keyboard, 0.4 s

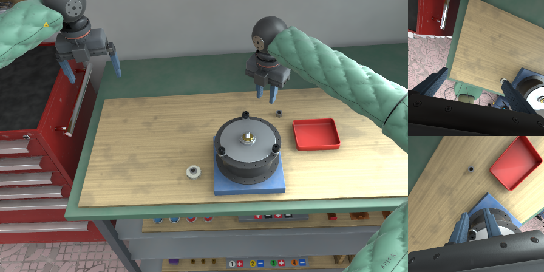R 117 750 750, 0 100 0, 81 0 -58, 30. L -334 607 721, 0 100 0, 99 0 10, 110. Camera 930, -6 77 63, 100 8 0

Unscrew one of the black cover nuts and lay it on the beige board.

R> a66 r24 s82 e20
